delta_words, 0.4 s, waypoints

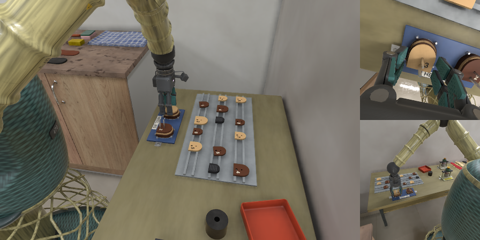R -69 546 804, 1 100 -1, -20 -1 -98, 59. Base. Camera 591, -2 61 79, 100 4 0

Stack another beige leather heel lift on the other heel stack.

R up 10 tipaway 0 B500500500
